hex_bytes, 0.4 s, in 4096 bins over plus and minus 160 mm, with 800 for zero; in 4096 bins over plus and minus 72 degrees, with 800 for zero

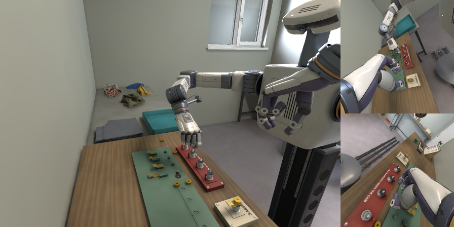R 83 371 619, -1 100 -1, 45 0 -90, 16, tips 17 25 107, 17 68 107, 6 44 72, -10 39 63, -21 39 56. L 251 164 366, 0 100 0, 54 0 -84, 25, tips 15 -27 124, 24 -67 125, 6 -67 125, -10 -40 66, -21 -39 59. Base. Camera 457, 0 35 94, 100 0 0

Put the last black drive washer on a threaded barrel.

634932800804809AE5D408008008008008008008007FE8138018028157FD80180D800800800800800800BCB800800800800800800800800800800800800800800800800800800
